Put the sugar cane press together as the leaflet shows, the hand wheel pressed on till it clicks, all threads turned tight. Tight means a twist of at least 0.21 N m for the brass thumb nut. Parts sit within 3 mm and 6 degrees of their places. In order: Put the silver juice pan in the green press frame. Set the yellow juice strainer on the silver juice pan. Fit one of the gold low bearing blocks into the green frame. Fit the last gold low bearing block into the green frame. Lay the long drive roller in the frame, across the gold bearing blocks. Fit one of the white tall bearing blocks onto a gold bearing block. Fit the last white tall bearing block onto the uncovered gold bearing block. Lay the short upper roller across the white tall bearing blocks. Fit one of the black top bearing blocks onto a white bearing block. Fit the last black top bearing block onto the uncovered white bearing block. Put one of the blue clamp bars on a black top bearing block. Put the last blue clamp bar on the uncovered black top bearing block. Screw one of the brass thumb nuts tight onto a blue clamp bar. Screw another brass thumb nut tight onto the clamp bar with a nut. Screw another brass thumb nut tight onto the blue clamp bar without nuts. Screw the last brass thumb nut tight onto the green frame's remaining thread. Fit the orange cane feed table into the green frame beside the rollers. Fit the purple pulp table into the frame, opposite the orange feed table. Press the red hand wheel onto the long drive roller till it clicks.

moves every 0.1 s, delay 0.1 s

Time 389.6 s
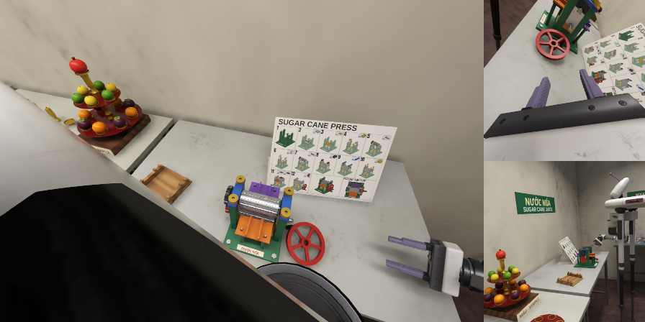C549 R593637287420540545503428570058e573613200 E534549

R444513515509483502500e491524510
R448513514509484502500e492521510
R454511512508486502500e493518511
R462509509506489502500e495515510
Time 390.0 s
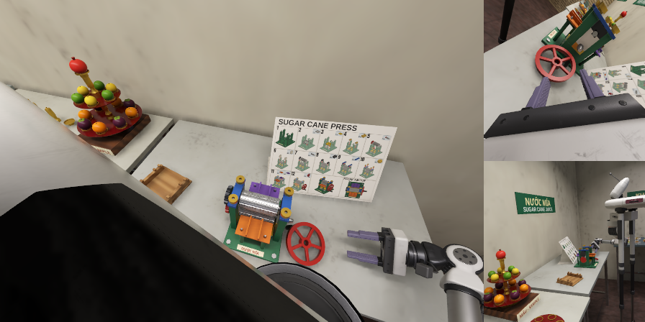C549 R570642294410533529490420559058e569623204 E534549

R469508508505491501500e496512509
R476506506504493500500
R481505505503494501500
R490503503
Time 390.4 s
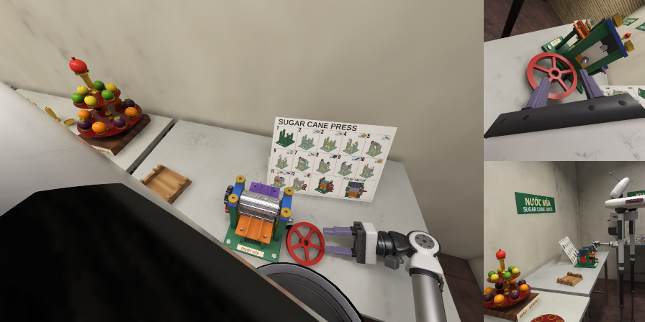C549 R557646297406530518483416551058e567628208 E534549

R496501501
hold
hold
hold
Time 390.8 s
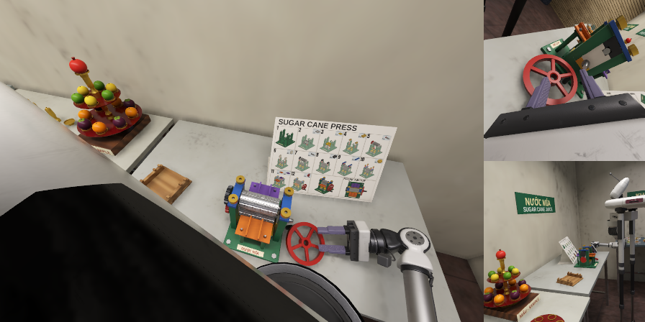C549 R554647298406529516482415549058e567630209 E534549

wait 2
R503498499492505495464
R506497498483511491500e505482483
R507499496472523488500e502473469
R507504495466533488500e496469460
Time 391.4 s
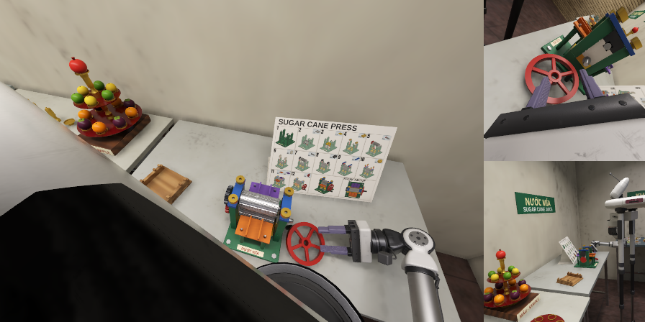C549 R555646297409536519481422560051e568626205 E534549

R505510494465539491500e489471457
R503514494469539495500e485476461
R501513495477532498500
R501509497486522499500
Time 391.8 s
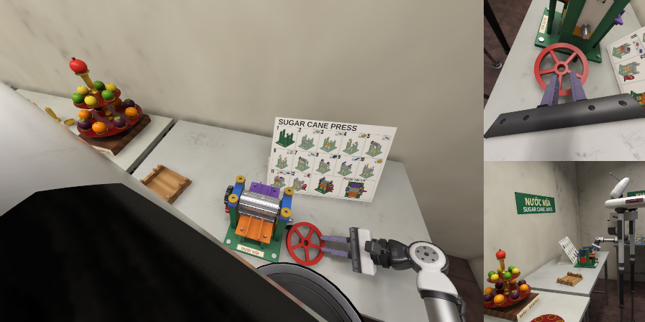C549 R557649295429560538513459590022e564615190 E534549

R501505499493511500500
hold
R500500500
hold
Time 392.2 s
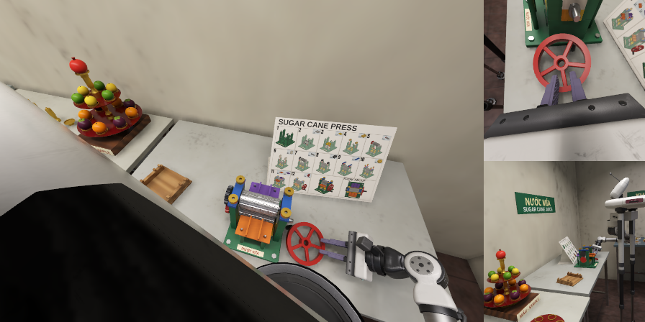C549 R557652295437565543532471590022e561613185 E534549

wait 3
R498504501
R496509502500501500500
R495511503499501501500
R495512503
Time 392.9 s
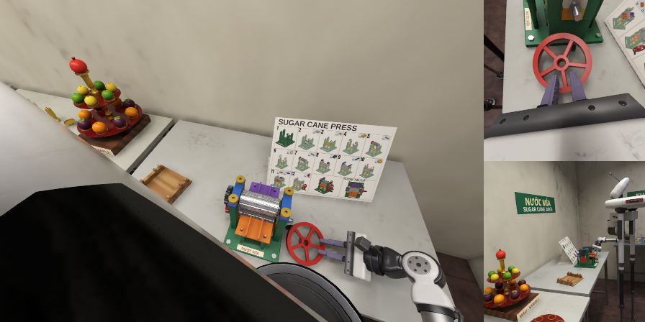C549 R557654295437565543532471590022e561614185 E534549

R495511504
R495511504500501500500
R495510504
R496509504
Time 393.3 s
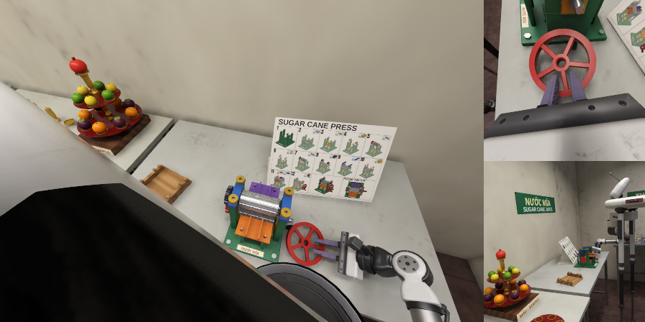C549 R554658296437565543533472590022e560616186 E534549

hold
R499502501
hold
R500500500500500500478
hold
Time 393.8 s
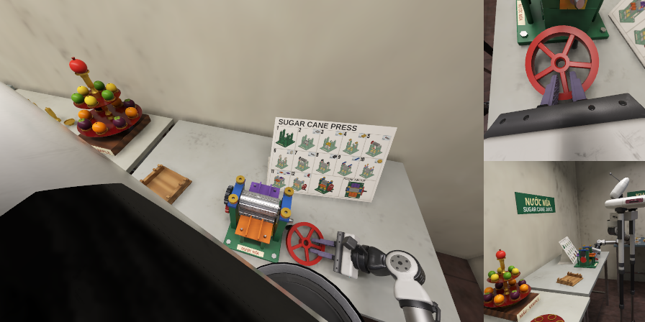C549 R553660298437565544534472590022e560618187 E534549

hold
hold
hold
hold
hold
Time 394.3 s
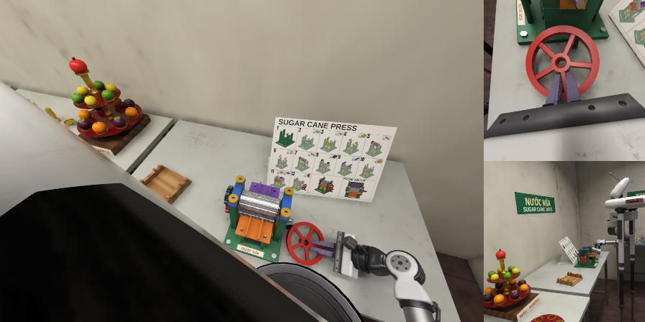C549 R553660298437565544533472590010e560618187 E534549

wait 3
R508495496499500501500e503495499
R516489493498502502500e505490498
R522482491493507508500e508486499
R522478492487512514500e511483501
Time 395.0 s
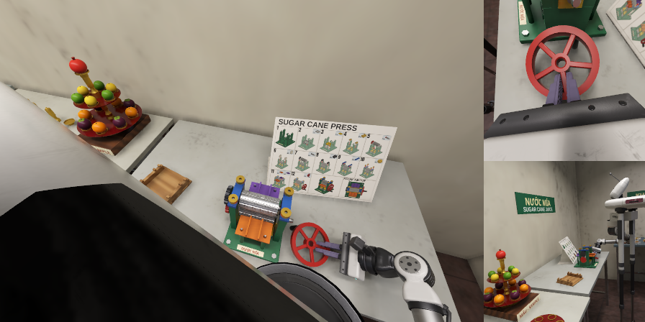C549 R557658296437565543536475590009e561615186 E534549

R519478493480516520500e514481503
R514480495476518522500e515480504
R510481497474519523500e514481505
R508481498473518523500e514479505
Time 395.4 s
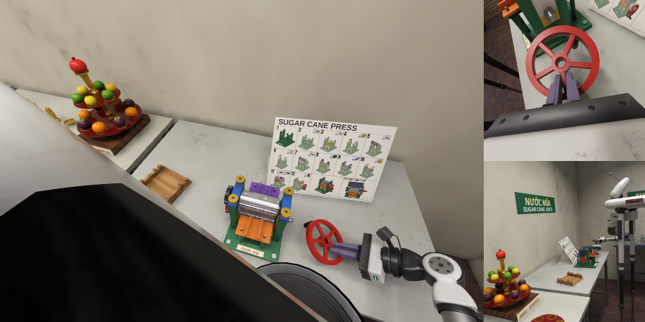C549 R564649293430558541558513581009e566608187 E534549

R508482497472517523500e515477507
R508483497472516523500e514477507
R507485498471516522500e513478508
R505488498470515522500e513479510
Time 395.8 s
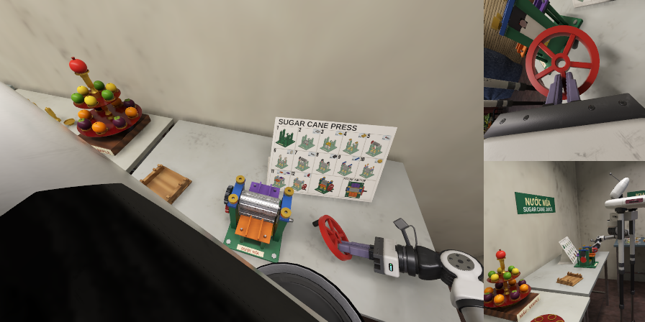C549 R568642292422549539562559551009e572599190 E534549

R503491499470514521500e511479508
R502493500470514520500e507490507
R500496500469514520500e503504506
R499497501469514520500e499514503
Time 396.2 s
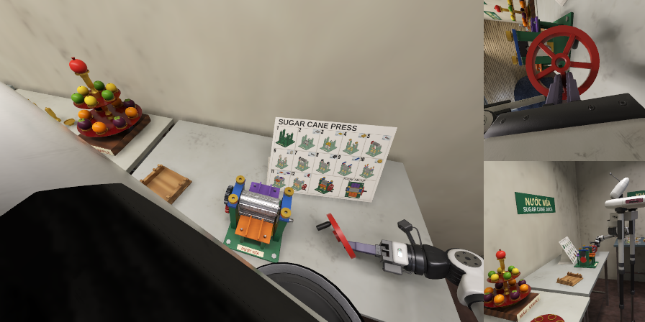C549 R569639292416541536546589506009e577591193 E534549

R499498501468513520500e498517503
R499498501468512520500e497518503
R498499501468511520500e499514505
R498500501467511519500e500509504
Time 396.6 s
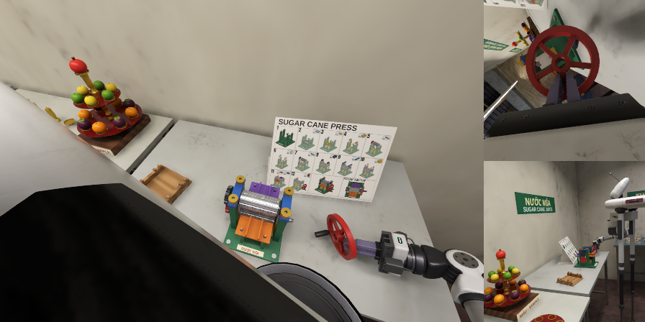C549 R568638292412532536516590459009e576597195 E534549

R498499502467510519500e500510505
R498499501466509519500e498514504
R498499501466508519500e499510504
R498499501466508519500e499510504
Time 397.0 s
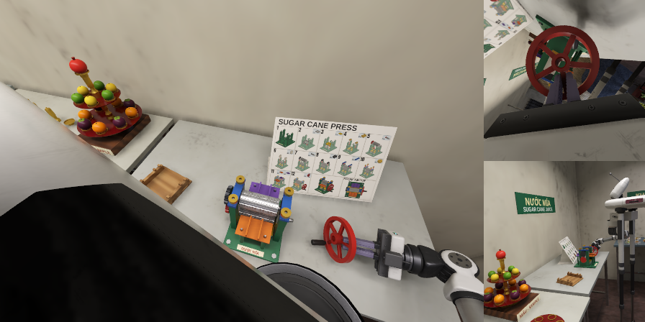C549 R568638293409524535486561422009e576601197 E534549

R499499501466507519500e498511504
R499499501467506518500e499509504
R499499501474504514500
R499499501482503510500e501502503
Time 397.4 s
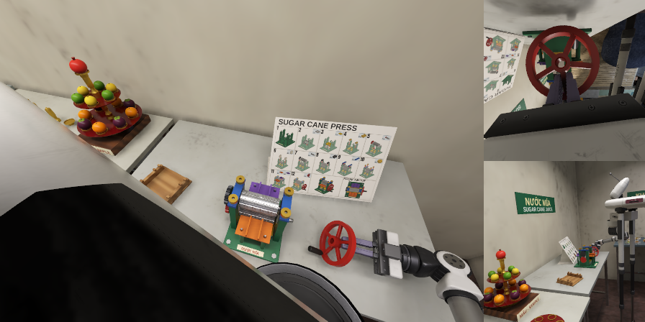C549 R567638293407516534468514406009e576605199 E534549

R499499501490501505500
hold
hold
hold
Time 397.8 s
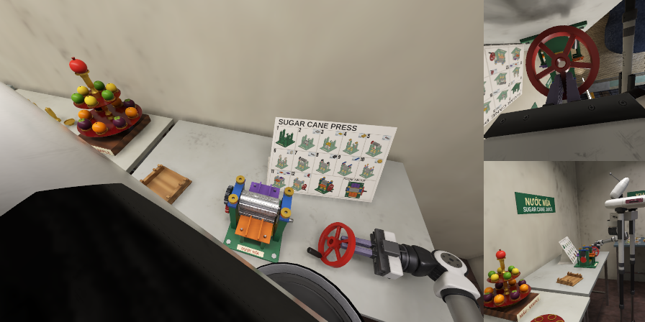C549 R567638293407514534466500406009e576605199 E534549

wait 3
R500504500
R500509500
R500511500
R500511500500500500510
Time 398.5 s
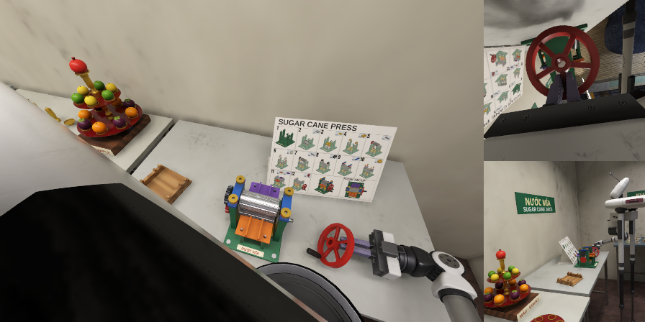C549 R567641293407514534466500406009e576606200 E534549

R500507499500500500509
hold
R500500500
R501500500
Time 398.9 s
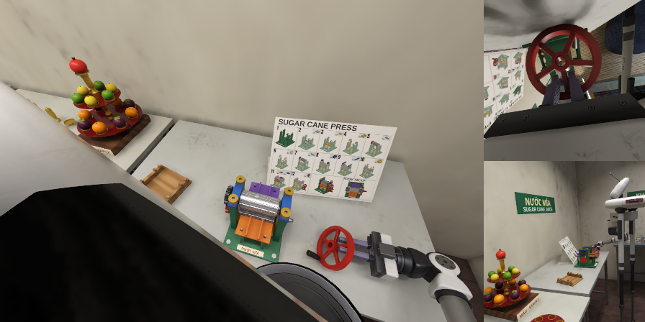C549 R567643293407514534466500406019e576607200 E534549

R505502498498500497500
R511505495497501494500
R515508494497501491500
R516510493497500489500
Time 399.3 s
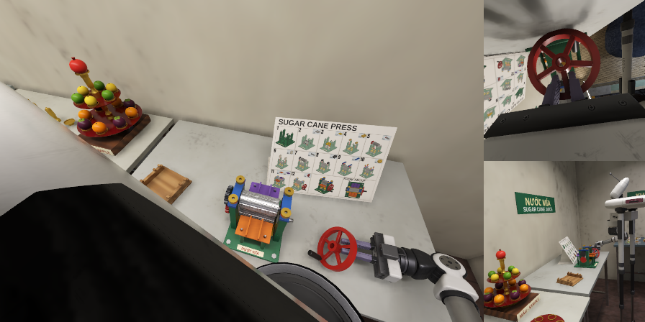C549 R570644292408520534465500406018e576606200 E534549

R515512494496500488500
R514514495495500487500
R514515495495500486500
R513516495495500486500
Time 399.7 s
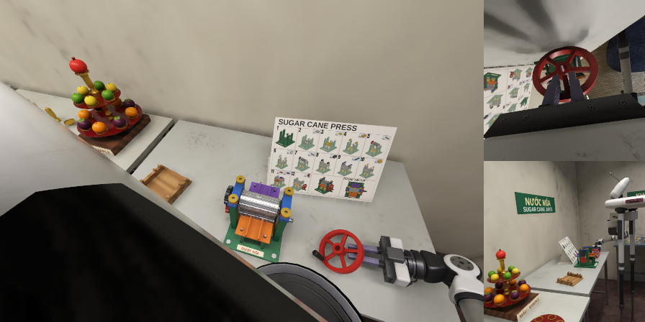C549 R576650290413538532465500406019e578601200 E534549

R513516495495500486500
R514516495495500486500
R514515495495500485500e504483499
R515515494495500485500
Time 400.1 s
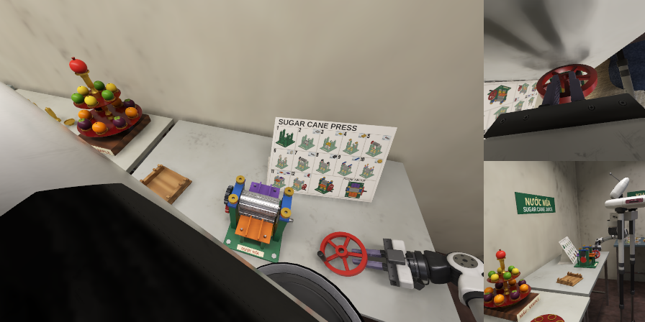C549 R582656288422556529465500406018e579596199 E534549

R516513494494500485500
R518511494494500485500
R518508494495500486500
R518505493497500489500
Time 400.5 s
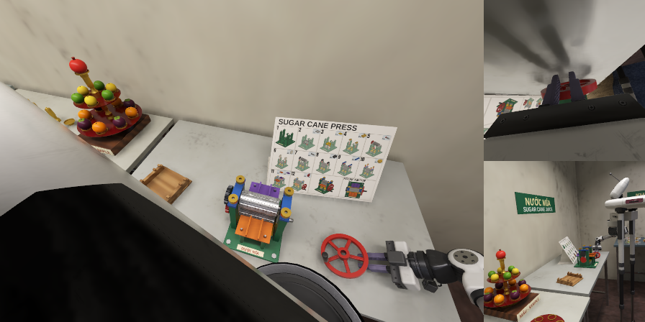C549 R588661285436573523465499406018e580590199 E534549

R517502493497500492500
R515500494498500494500
R509499497
R504499499
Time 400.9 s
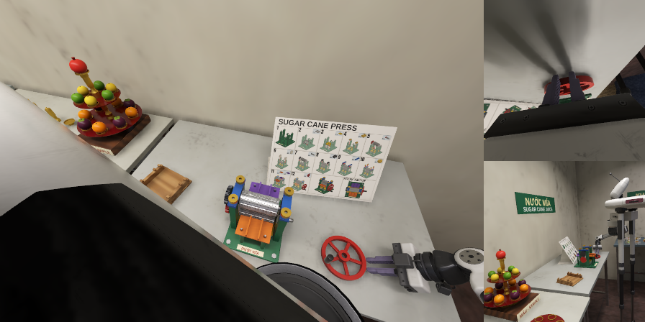C549 R594662283444581520465500406018e581586199 E534549

hold
hold
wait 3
R500491500e501491500
R497481501500500500532
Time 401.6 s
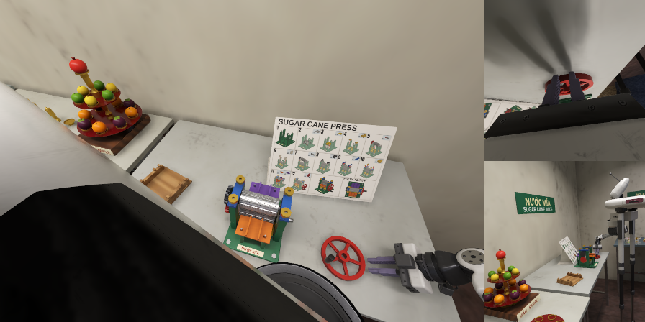C549 R595662283445581521465500406018e581586199 E534549

R485471506500501501500
R470470511501503502500
R460475515502504504500
R459482515502504504500e495495492
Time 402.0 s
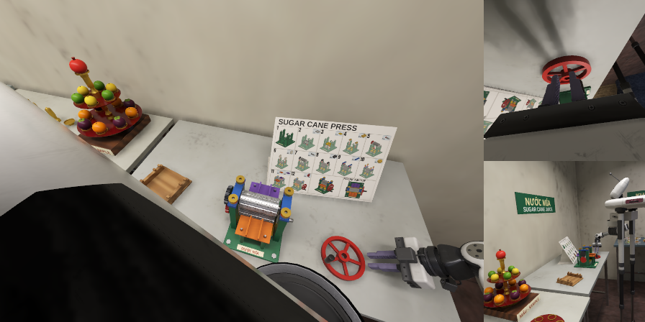C549 R589652285444580522464500407027e580580196 E534549

R468489512501503503500e497496495
R479494508501502502500e498498497
R489498504
R496499502
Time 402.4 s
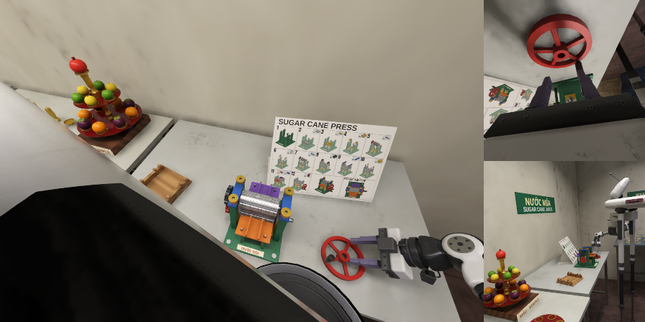C549 R576647290442577526460500409050e578578193 E534549

hold
hold
hold
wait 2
R500511499499500500493
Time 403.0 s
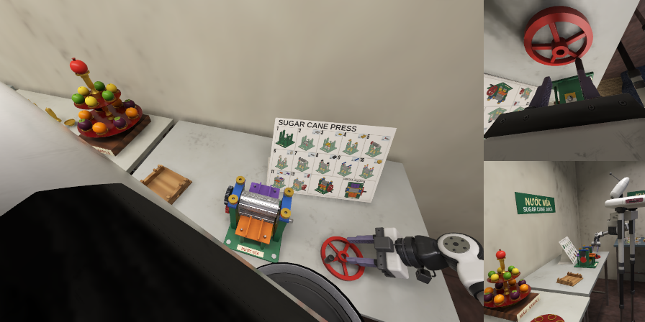C549 R575648290442577526459500409050e578579193 E534549

R500522498
R499528499500500501500
R500527500
R500522500
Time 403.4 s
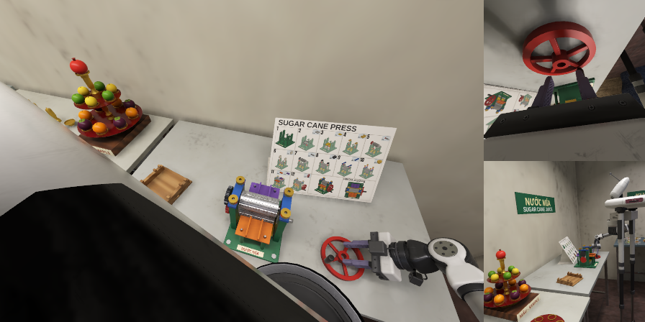C549 R574656290441576526459499409043e578583194 E534549

R500517499e502505504
R500509500e502501503
R500503500
hold
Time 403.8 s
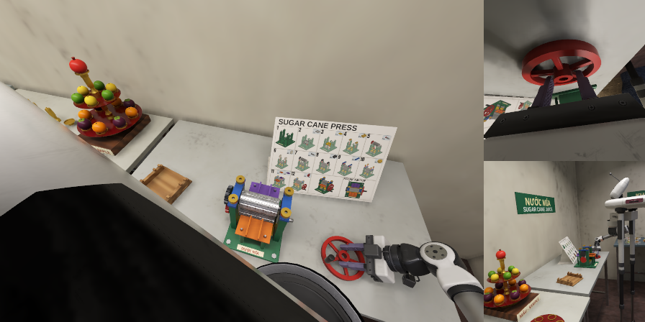C549 R575661290441576526459500409043e579586195 E534549

R500500499500500500460
R500500500500500500460
R500500500500500500460
R500500500500500500460
hold
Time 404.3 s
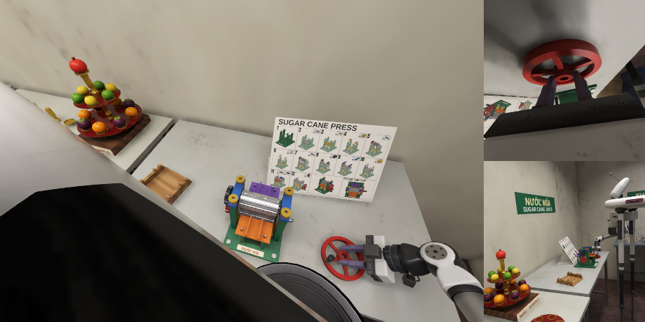C549 R575661290441576526459500409033e579586195 E534549

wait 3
R498488501501498499500
R496476503503494499500
R490470506510483498500
R485473509517472497500
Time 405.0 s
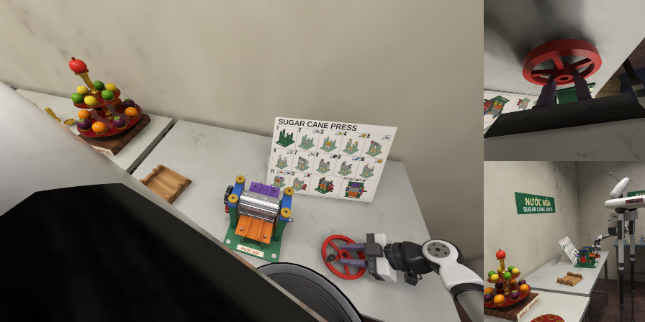C549 R574657290441577525463502407033e579584195 E534549

R482479511521466497500e505510510
R483484510522465498500e506512513
R485488509523465499500e505516513
R486490508524465500500e504519513
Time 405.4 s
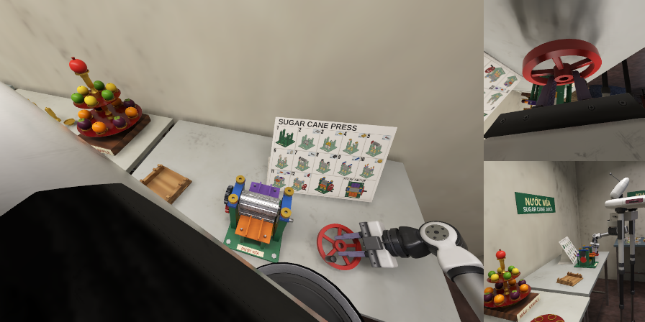C549 R567648294435574518506528404033e581587198 E534549

R486492507525466500500e503520514
R487493507525467501500e503520515
R487494507526467502500e502521516
R487495507526467504500e502521517
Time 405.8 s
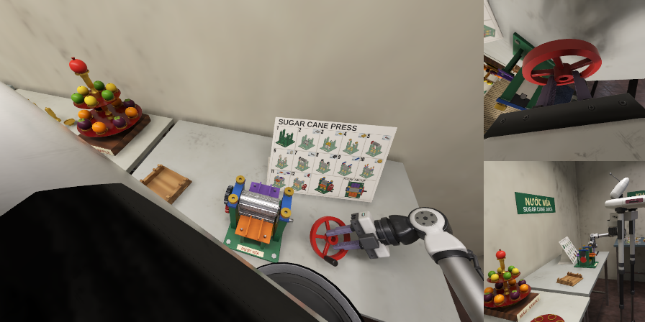C549 R562645297429570509547557432033e582595204 E534549

R487496507527468505500
R487497507527469505500
R487497507528470506500
R486498507529470507500
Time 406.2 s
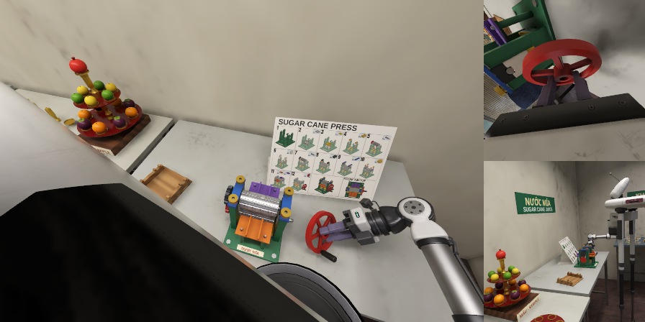C549 R557643300424565501564575484033e582605211 E534549

R486499507529471508500e499516517
R485500508530472509500e503506517
R484501509530473510500e504503518
R484503510529475510500e504503518
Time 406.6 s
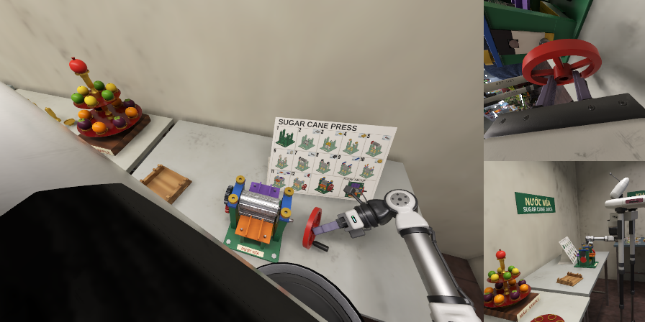C549 R551643303419558493551576541033e582611218 E534549

R486502509523480508500e501506515
R489502506515487505500e499508511
R494500503508494503500
R498500501
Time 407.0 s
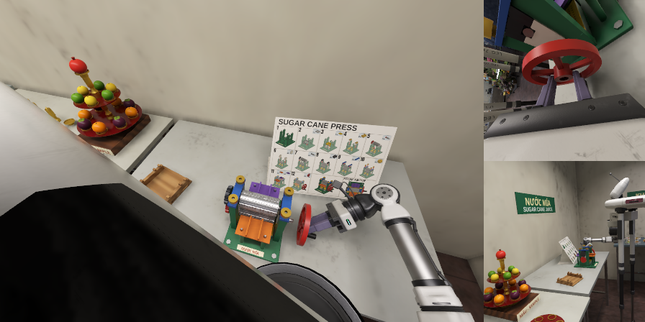C549 R545644307416553487527561575033e583614224 E534549

hold
hold
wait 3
R495499502
R489499504500500499500
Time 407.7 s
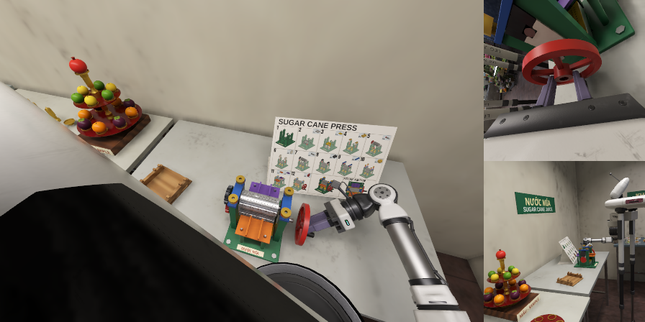C549 R544644307416552487525559577033e582615225 E534549

R487500504
R490500503
R492499502
R492499502
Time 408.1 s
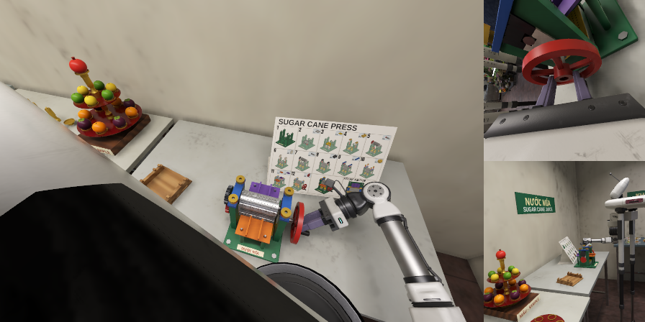C549 R540644308416553487526559577033e582616226 E534549

R492499503
R492499503
R491500502
R491500502e501498503
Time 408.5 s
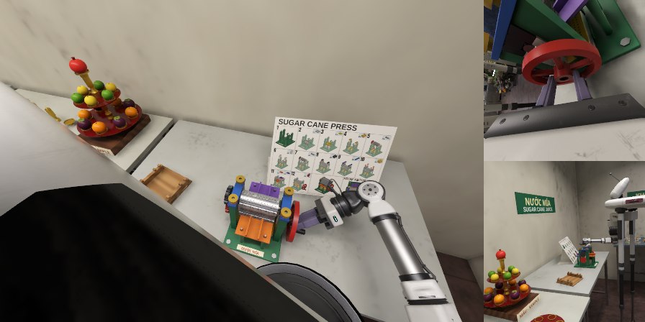C549 R537644310416553487526559577033e582617227 E534549

R492499502e501498503
R492499502
R489500503
R487500503
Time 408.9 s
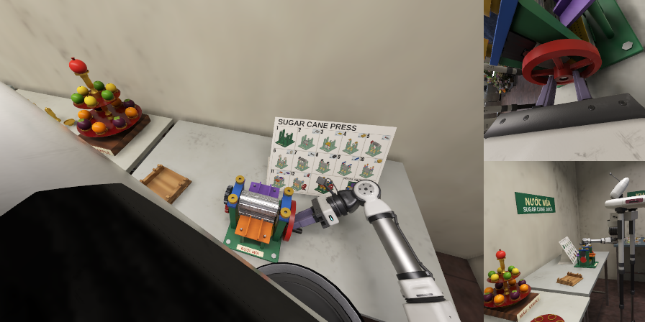C549 R535644310416553487526559577033e582616227 E534549

R487500503
R487500503500500501500
hold
hold
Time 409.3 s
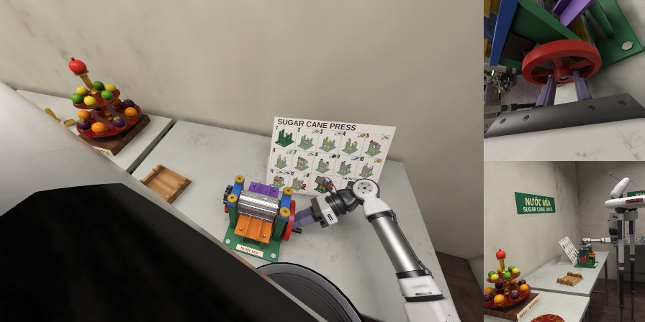C549 R534644311417554487526558577033e582616228 E534549

R491500502
R495499501
R499499500
R502499499
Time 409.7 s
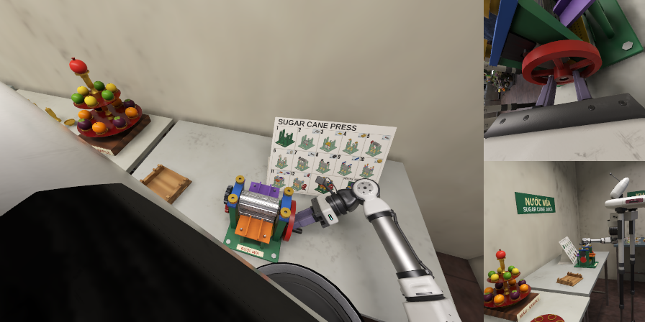C549 R535644310417555486526558577033e582616228 E534549

R506499498
R509499497
hold
hold
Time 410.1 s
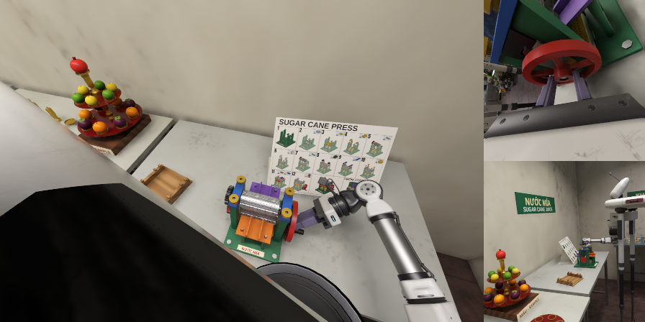C549 R537644310417554487526559577033e582616227 E534549

R503499499
hold
R503499499
R501499500
R499499500
R497499501
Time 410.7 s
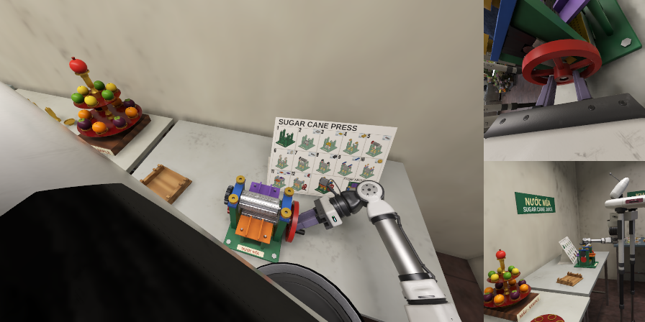C549 R537644310417554487526559577033e582616227 E534549

R496499501
R496499501
hold
hold
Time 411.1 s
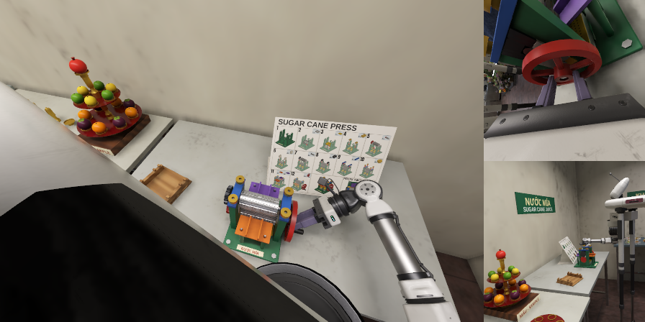C549 R536644310417554487526559577033e582617227 E534549

hold
R499500500500500500510
hold
hold
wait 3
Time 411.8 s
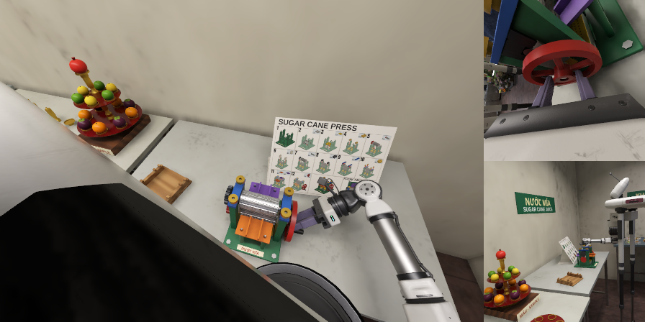C549 R536644310417554487526559577043e582617227 E534549

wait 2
R509494501500500497500e506489501
R518486503501500492500
R524471502503500483500
R523457501504500477540
